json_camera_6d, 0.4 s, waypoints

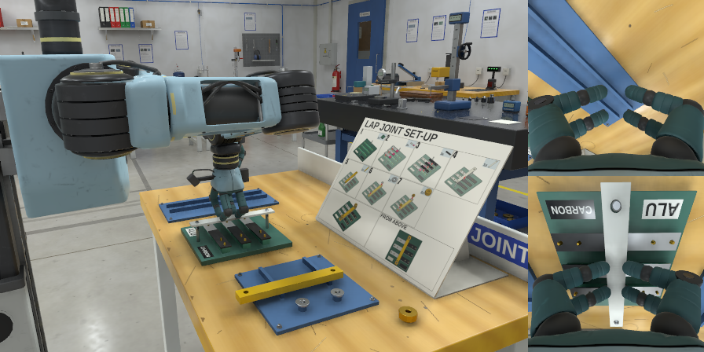R -84 107 983, 2 96 27, -40 -24 88, 13, tips 19 -14 109, 19 15 109, -19 15 109, -19 -14 109. L -103 -15 1283, 2 96 28, 31 -27 91, 19, tips 19 18 109, 19 -17 109, -19 -17 109, -19 17 109. Base. Camera 425, -2 -96 -28
{"right": {"position": [-0.084, 0.107, 0.983], "rotation": [-0.915, 0.129, -0.383, -0.404, -0.242, 0.882], "gripper": 0.013, "thumb": [0.019, -0.014, 0.109], "index": [0.019, 0.015, 0.109], "middle": [-0.019, 0.015, 0.109], "ring": [-0.019, -0.014, 0.109]}, "left": {"position": [-0.103, -0.015, 1.283], "rotation": [-0.949, -0.070, 0.307, 0.315, -0.267, 0.911], "gripper": 0.019, "thumb": [0.019, 0.018, 0.109], "index": [0.019, -0.017, 0.109], "middle": [-0.019, -0.017, 0.109], "ring": [-0.019, 0.017, 0.109]}, "base": [0.000, 0.000, 0.000]}

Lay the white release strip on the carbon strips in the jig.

{"right": {"position": [-0.084, 0.131, 0.990], "rotation": [-0.915, 0.129, -0.383, -0.404, -0.243, 0.882], "gripper": 0.000, "thumb": [0.019, -0.010, 0.106], "index": [0.019, 0.008, 0.105], "middle": [-0.019, 0.009, 0.105], "ring": [-0.019, -0.008, 0.105]}, "left": {"position": [-0.103, -0.015, 1.283], "rotation": [-0.949, -0.070, 0.307, 0.315, -0.268, 0.911], "gripper": 0.019, "thumb": [0.019, 0.017, 0.109], "index": [0.019, -0.017, 0.109], "middle": [-0.019, -0.017, 0.109], "ring": [-0.019, 0.017, 0.109]}, "base": [0.000, 0.000, 0.000]}
